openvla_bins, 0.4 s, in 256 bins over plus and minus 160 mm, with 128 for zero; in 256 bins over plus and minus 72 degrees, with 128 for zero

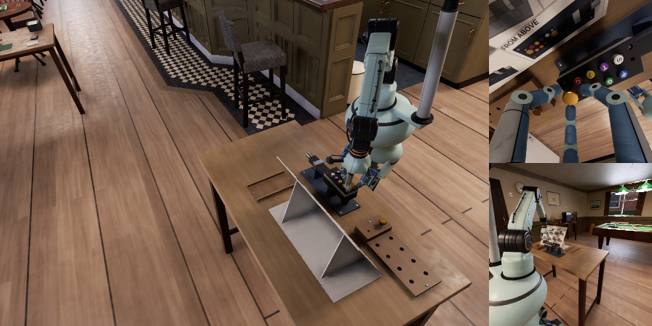R 389 78 1163, 7 74 67, 58 -58 57, 34, tips 0 -25 147, 22 13 147, -21 13 147. Base. Camera 1003, -8 -74 -67

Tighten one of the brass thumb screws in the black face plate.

128 128 128 128 126 127 48 128 132 128 124 126 128 131 126 128 128 128 128
